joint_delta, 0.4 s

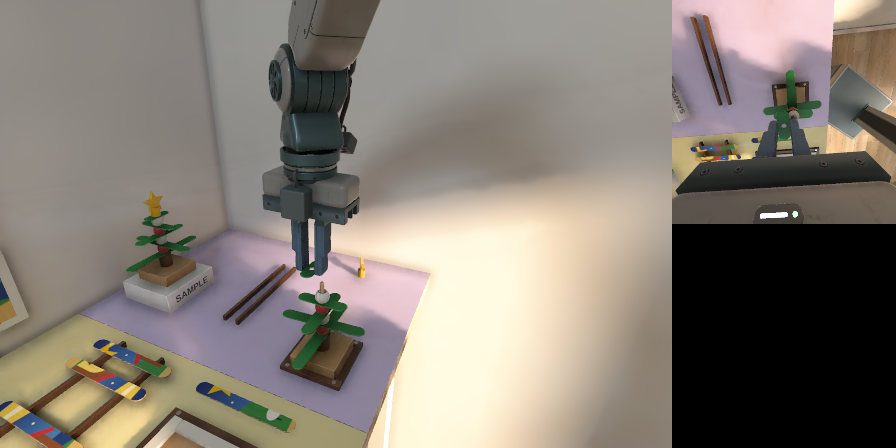R joints -31 34 -24 105 20 44 49, 547 114 156, 1 1 -100, -79 -62 -1, 17. Torso joints 559. Camera 167 274 392, 81 -42 -40, -46 -89 1

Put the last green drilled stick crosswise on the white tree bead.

R506497506536505469486483
